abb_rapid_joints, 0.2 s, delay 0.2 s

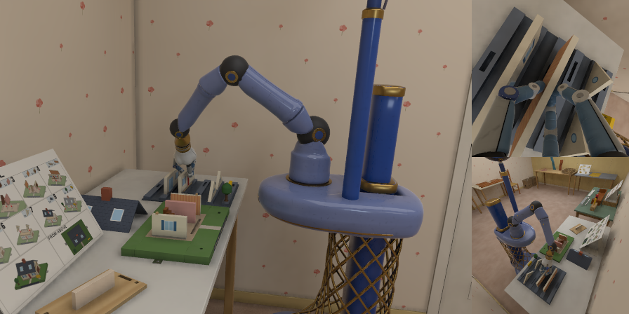R joints 161 -50 147 99 -15 35 -172, 540 -183 69, 0 -55 -84, -100 -1 1, 5, tips 0 -18 146, 4 4 146, -6 4 145. Torso joints 561. Base. Camera 157 1310 522, 12 -96 -24, -99 -14 5
MoveAbsJ [161.5,-49.9,147.1,99.2,-15.1,34.6,-171.7], vmax, fine, tool0;
g_MoveTo 5.1;
Set_thumb [0.0,-17.8,146.2];
Set_index [4.4,4.5,145.6];
Set_middle [-6.2,4.4,144.8];
Set_torso [561.3];
Set_base [0.0,0.0,0.0];

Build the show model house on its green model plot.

MoveAbsJ [149.3,-44.0,141.8,105.6,-12.2,38.5,-169.8], vmax, fine, tool0;
g_MoveTo 12.6;
Set_thumb [0.0,3.3,135.1];
Set_index [-18.6,-10.5,126.6];
Set_middle [14.8,-8.7,127.5];
Set_base [0.0,-0.1,0.0];
